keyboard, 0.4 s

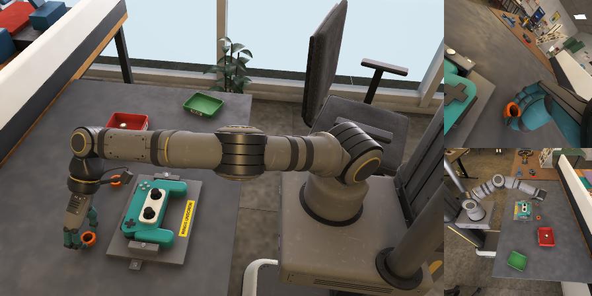R -288 660 394, 0 100 0, -38 0 -93, 25, tips 13 21 104, 20 59 105, 5 59 105. Base. Camera 1560, 1 70 72, 100 -1 0

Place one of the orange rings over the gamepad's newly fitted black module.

> d1 r26 x15
